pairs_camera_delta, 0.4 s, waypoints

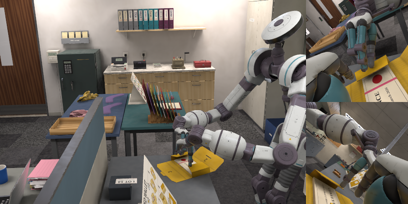R 193 300 1914, -8 89 -44, 8 -43 -90, 15, tips 21 33 153, 23 83 155, 8 54 93. L 181 336 1827, -6 92 38, 53 35 -77, 80, tips 22 8 152, 22 -129 153, 9 -54 93. Base. Camera 1714, -3 -96 -28

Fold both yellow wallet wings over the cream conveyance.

R: position x=+4 y=+7 z=-1 rotation rx=+2.1 ry=-5.3 rz=+3.3 grip=+1 thumb thumb_x=+0 thumb_y=+0 thumb_z=+0 index index_x=+0 index_y=+0 index_z=+0 middle middle_x=+0 middle_y=+0 middle_z=+0 | L: position x=+2 y=+11 z=+9 rotation rx=-2.8 ry=+4.1 rz=-1.0 grip=-1 thumb thumb_x=+1 thumb_y=-1 thumb_z=+0 index index_x=+0 index_y=+0 index_z=+0 middle middle_x=+0 middle_y=+0 middle_z=-1 | base forward=+0 left=+0 turn_left=+0.0
